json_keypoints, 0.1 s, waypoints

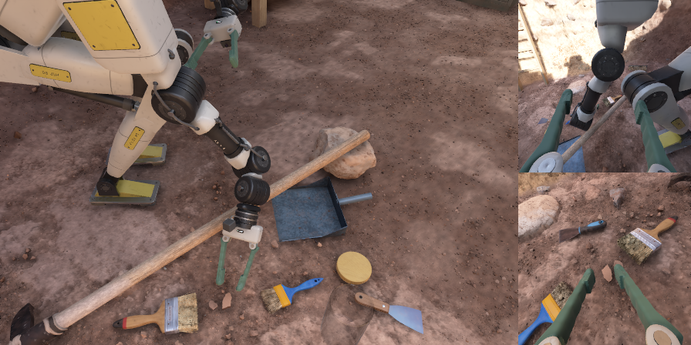R 378 -480 65, -26 -70 -66, -93 36 -1, 40. L 343 -75 480, -23 -93 -29, -90 32 -31, 124. Camera 430 -932 922, 4 71 -70, 100 -5 0
{"right": {"points": [410.0, -395.7, 144.3, 406.4, -491.0, 65.6, 350.5, -469.4, 64.8]}, "left": {"points": [370.6, 36.7, 514.7, 278.7, -52.0, 457.5, 407.8, -97.6, 502.0]}}

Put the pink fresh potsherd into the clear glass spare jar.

{"right": {"points": [414.2, -399.0, 134.8, 405.2, -491.5, 53.2, 350.6, -466.7, 53.1]}, "left": {"points": [370.6, 36.7, 514.6, 278.8, -52.1, 457.4, 408.0, -97.5, 501.9]}}
